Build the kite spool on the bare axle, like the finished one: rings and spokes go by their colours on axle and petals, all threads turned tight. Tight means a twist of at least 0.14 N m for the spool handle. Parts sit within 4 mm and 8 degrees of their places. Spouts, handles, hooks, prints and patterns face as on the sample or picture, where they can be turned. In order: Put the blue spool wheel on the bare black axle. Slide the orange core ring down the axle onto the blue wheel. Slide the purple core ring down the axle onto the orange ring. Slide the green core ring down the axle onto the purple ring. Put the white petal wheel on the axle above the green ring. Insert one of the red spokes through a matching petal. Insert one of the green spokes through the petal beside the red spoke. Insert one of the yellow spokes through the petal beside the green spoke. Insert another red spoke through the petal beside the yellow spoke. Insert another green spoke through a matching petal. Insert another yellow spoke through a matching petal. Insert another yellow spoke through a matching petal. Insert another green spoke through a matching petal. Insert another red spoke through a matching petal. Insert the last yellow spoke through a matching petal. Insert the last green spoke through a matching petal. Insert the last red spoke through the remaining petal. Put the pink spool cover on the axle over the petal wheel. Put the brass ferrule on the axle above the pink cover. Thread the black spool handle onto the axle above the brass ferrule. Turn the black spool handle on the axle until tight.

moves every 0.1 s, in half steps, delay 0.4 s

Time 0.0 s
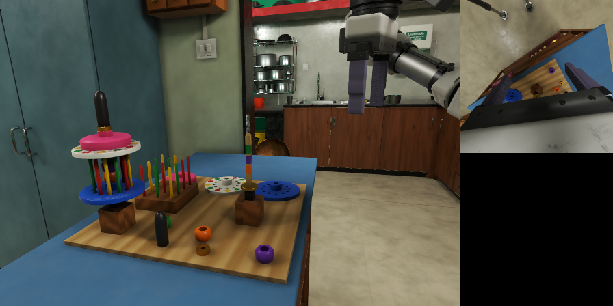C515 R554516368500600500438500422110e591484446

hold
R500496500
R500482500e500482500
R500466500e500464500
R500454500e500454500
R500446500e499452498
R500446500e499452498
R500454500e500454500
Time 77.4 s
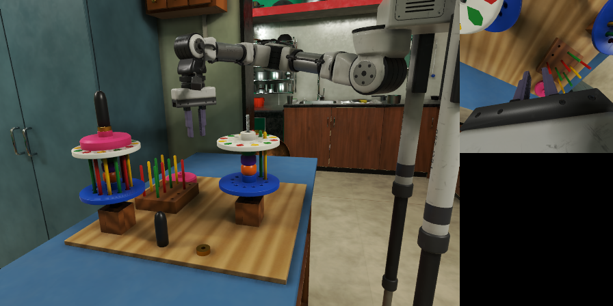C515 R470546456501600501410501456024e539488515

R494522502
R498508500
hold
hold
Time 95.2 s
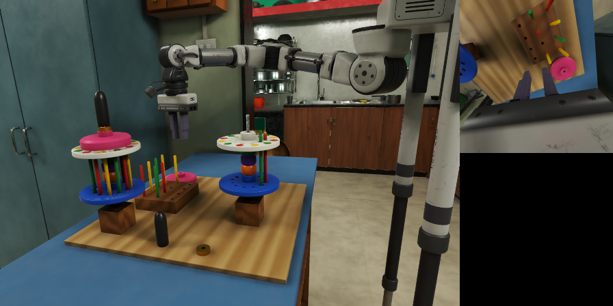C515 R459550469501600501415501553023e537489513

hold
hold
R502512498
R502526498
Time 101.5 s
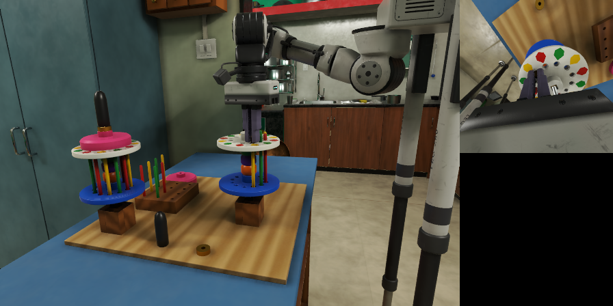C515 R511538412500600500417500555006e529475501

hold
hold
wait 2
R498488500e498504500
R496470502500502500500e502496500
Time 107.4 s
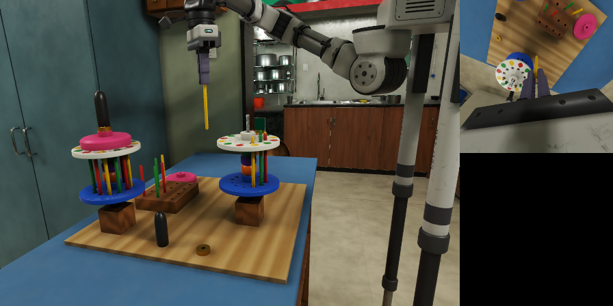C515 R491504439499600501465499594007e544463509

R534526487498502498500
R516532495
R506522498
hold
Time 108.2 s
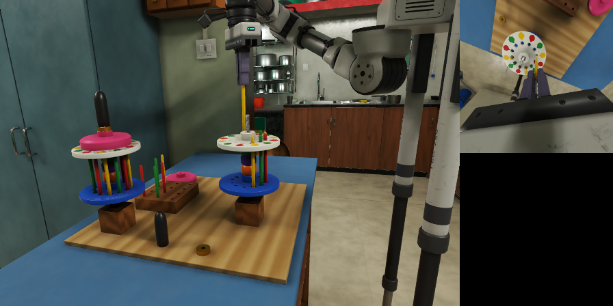C515 R508507433500600501468499595007e549463512

R500528500
R500534500
R500552500
R500570498
R500580500
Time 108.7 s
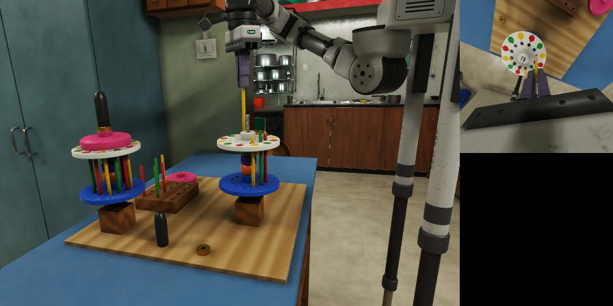C515 R508510433499600501468499595007e549464513

R500582500e488538510
R500566500
R498548500
R500532500
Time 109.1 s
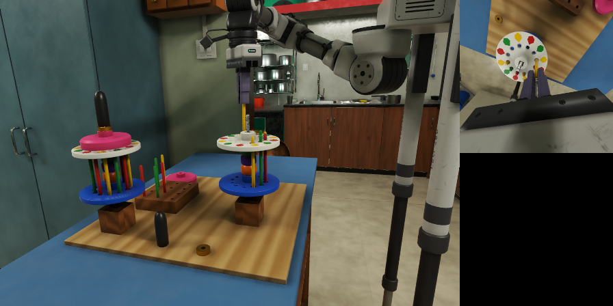C515 R508523433499600501467499595007e547469514

R500522500
R500510500
hold
hold
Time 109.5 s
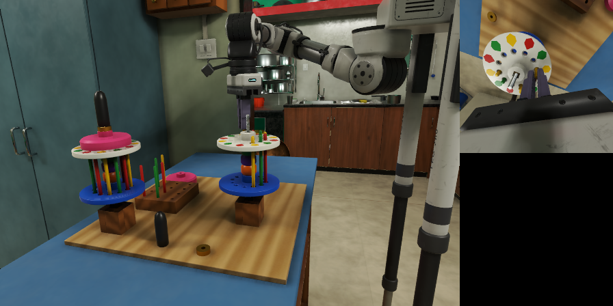C515 R508536433499600501467499594007e545475515

R500500500500500500510
R500500500500500500509
hold
hold
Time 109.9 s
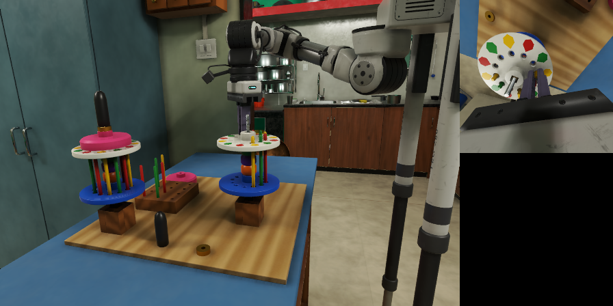C515 R508538433499600500467499594007e545475515

hold
hold
R498490500
R494470500
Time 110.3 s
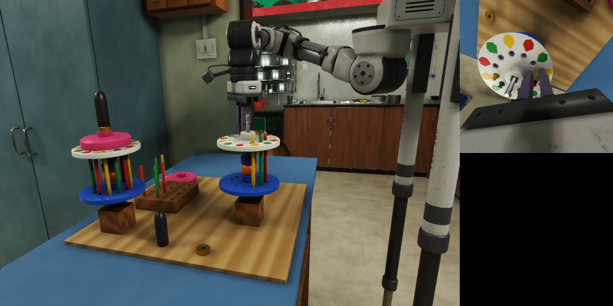C515 R508538433499600500467499594016e545475515

R480460503500500500508
R460462509500498500500
R435480514500496500500
R411502517500494498500
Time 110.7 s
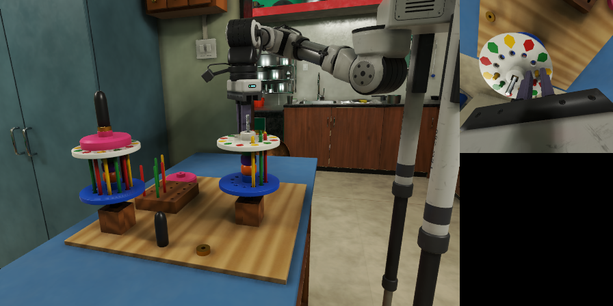C515 R507535433499600500467499594016e545474515

R397522520500494498500
R395532522500494500500
R397540522500494502500
R397544520500494502500
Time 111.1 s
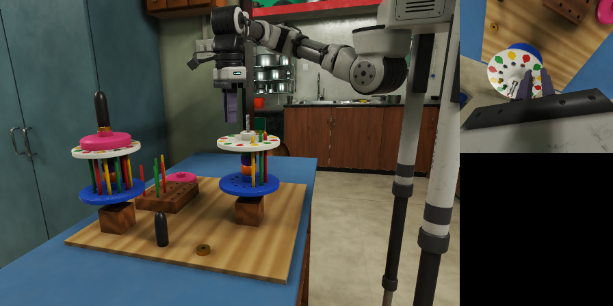C515 R494531436499600500465499594024e542474512

R399546521502494500500
R399548521502494500500
R403550519500494502500
R413556517500494502500
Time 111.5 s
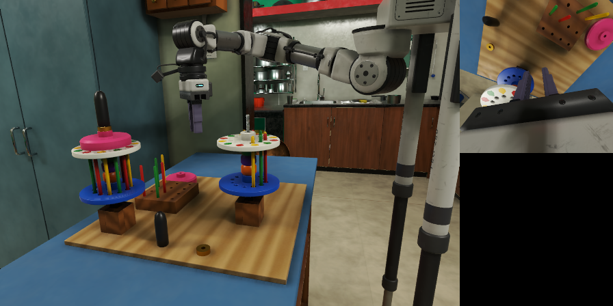C515 R469540441500600501460500592024e533480507

R433556514
R462550507500498502500
R484534501500498502500
R494514500
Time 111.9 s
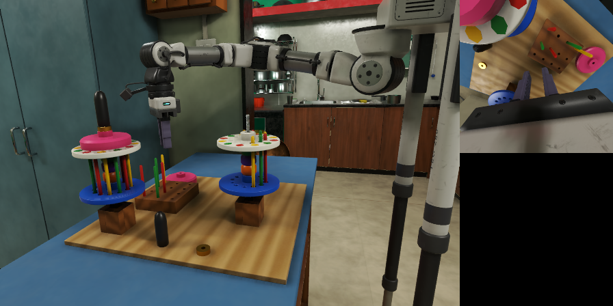C515 R452550445501600501456499590024e523488499

hold
R500500500
hold
R500508500
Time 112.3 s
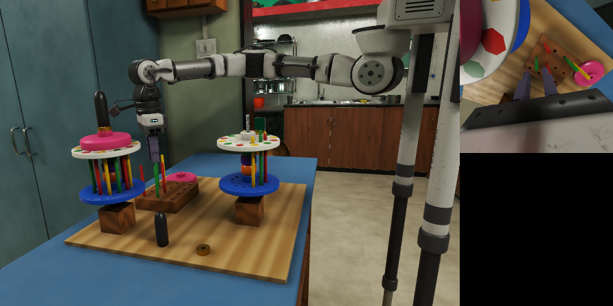C515 R447557446501600501455499589024e521492496

R502520500
R502528500
R500528500
R500520500500500500476
R500512500
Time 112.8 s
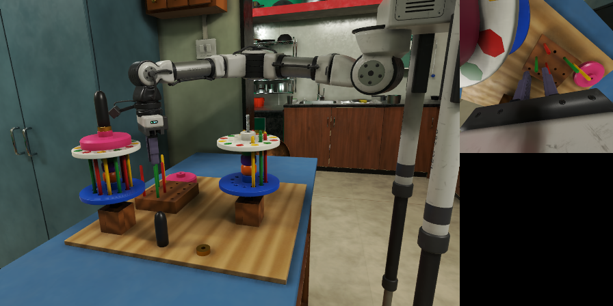C515 R447559446500600501455499589024e521493496

hold
hold
hold
hold
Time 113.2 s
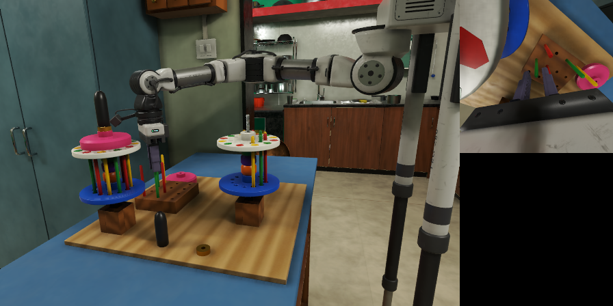C515 R447564446501600501455499589024e521495496

hold
hold
hold
R500480500
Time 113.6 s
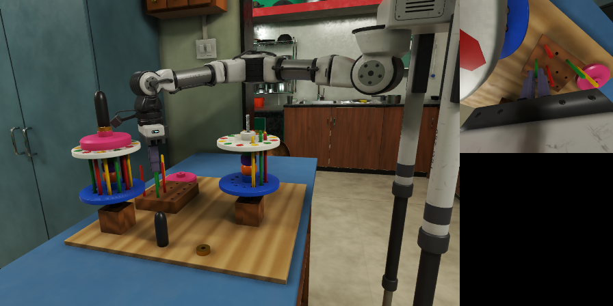C515 R447564446500600501455499589007e521495496

R500456500
R500428500
R504408500
R518402495
R536406491
R557414486e525460519
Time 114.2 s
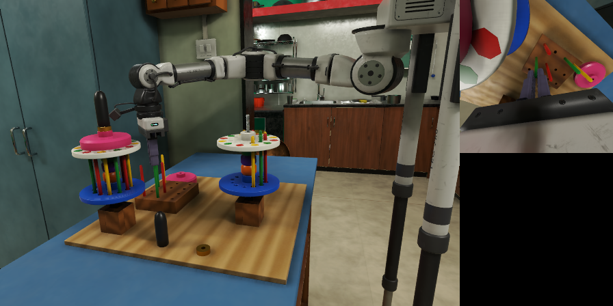C515 R447552446500600501455499589007e521491496

R571422482
R577428481
R579428481
R579428479
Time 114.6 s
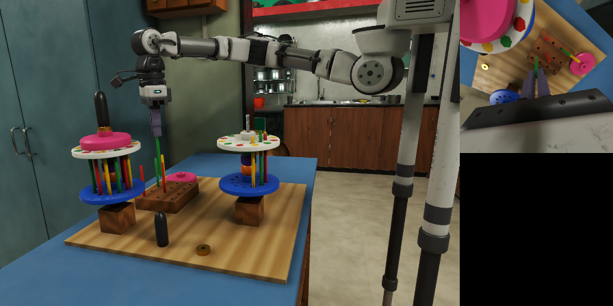C515 R454535444500600501455499590007e525481499

R579428479
R579430479
R583434479
R589446477
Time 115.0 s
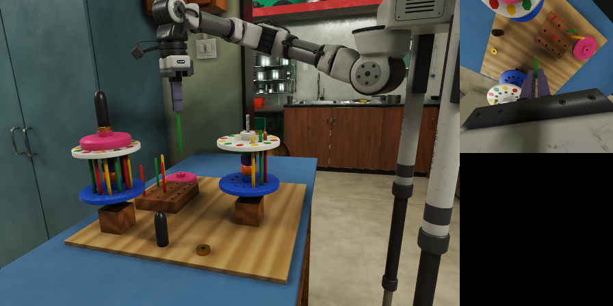C515 R470519440500600501456499590007e533472503

R593462477
R581486479
R563506482
R538524489
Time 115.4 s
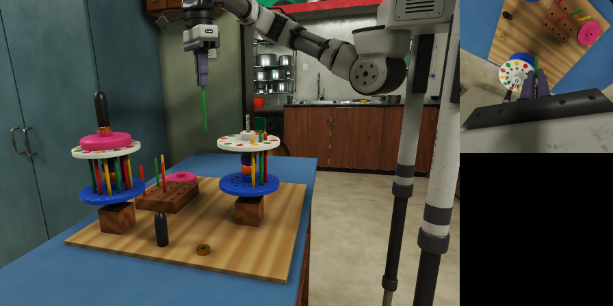C515 R491503434499600501456499590007e541463506

R518532495
R506524498
hold
hold
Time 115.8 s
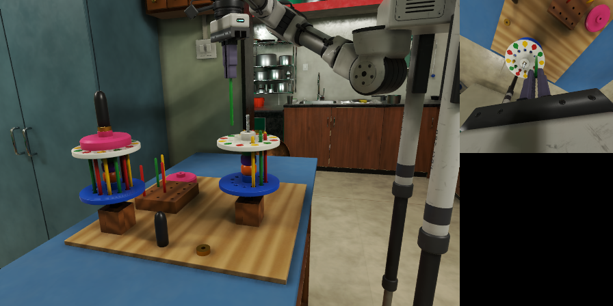C515 R502504431500600501456499590007e546461508

hold
R500510500
R502520500498500502500
R500528502
R500534502
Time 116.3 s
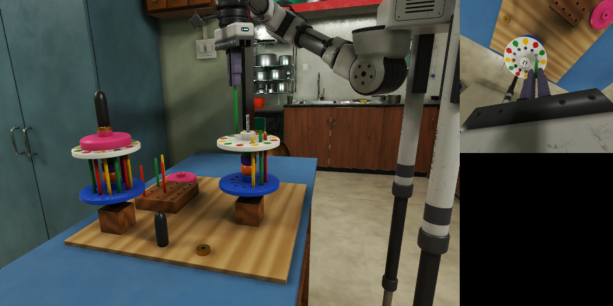C515 R503508431500600501456499590007e546462509

R500552500
R500570498
R500582500e488536510
R500582500e486538508
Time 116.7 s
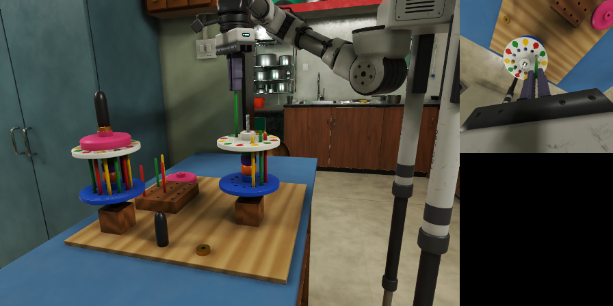C515 R503512431499600500456500590007e546465511

R500566500e490530506
R500546498e492520502
R500532500
R500522500
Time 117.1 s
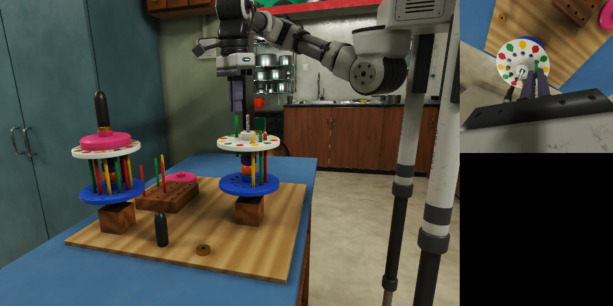C515 R503528431499600500455500590007e543472512

R500510500
hold
R500500500
hold
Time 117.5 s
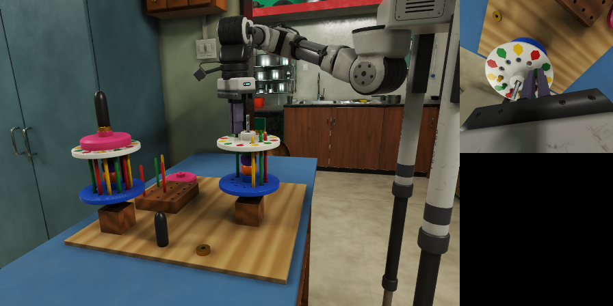C515 R503538431499600500455500589007e542475513

hold
R500500500500500500510
R500500500500500500509
hold
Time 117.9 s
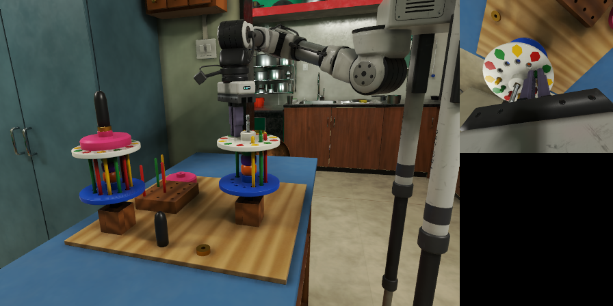C515 R503538431499600500455500589007e542475513

hold
hold
hold
hold
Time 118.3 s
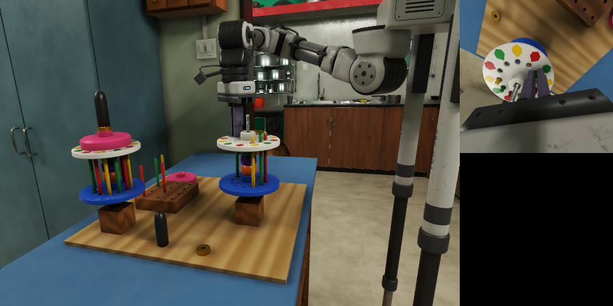C515 R503538431499600500455500589007e542475513

R498486500
R494468502500500500508
R482460505500498500500
R464462509500494500500
R437480516500490500500
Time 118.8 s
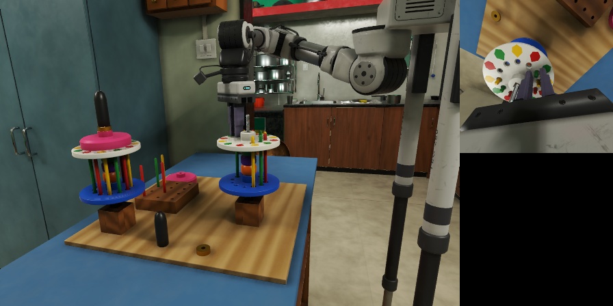C515 R503538431499600500455500589016e542475513

R415502523502486500500
R403522527502484500500
R401532527500482500500
R403536527500482500500
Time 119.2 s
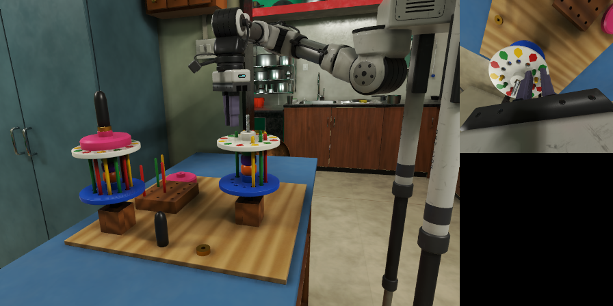C515 R497530432499600500453500588024e541473511

R403538527500484502500
R403538527500484502500
R403538527502484500500
R403538525502484500500
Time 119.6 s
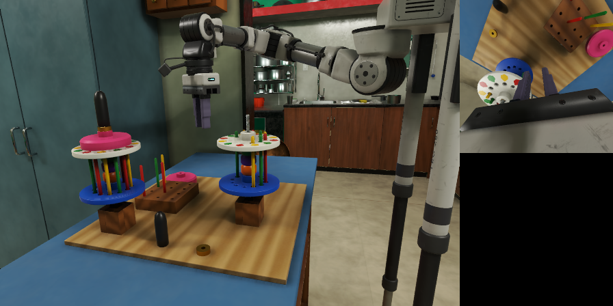C515 R477535438500600500442500582024e533479507

R403538525500484502500
R409542525500484502500
R419548521500486502500
R443548514502490502500
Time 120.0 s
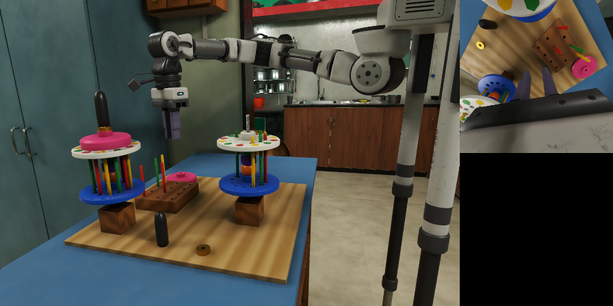C515 R456543444501600501433500574024e524486499

R470542507
R488528504
hold
hold
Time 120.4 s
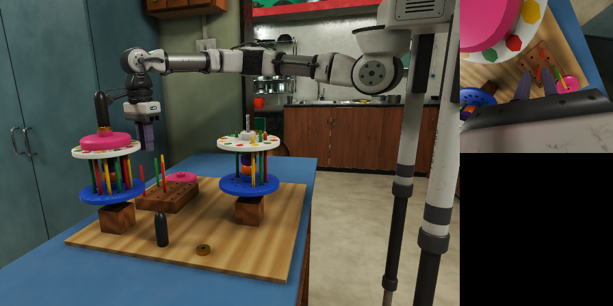C515 R437554449502600502425500566024e517493490

hold
R500514498
R500526498
R500530498
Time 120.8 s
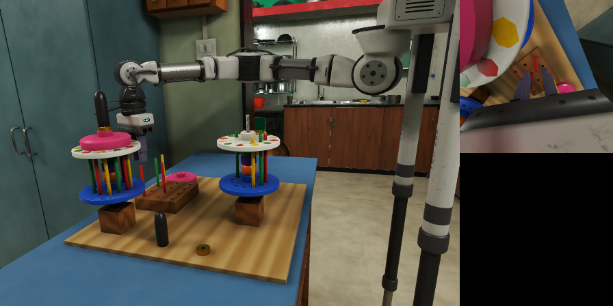C515 R436557449501600502424499566024e516495489

R500524500500500500476
R500516500
R500508500
hold
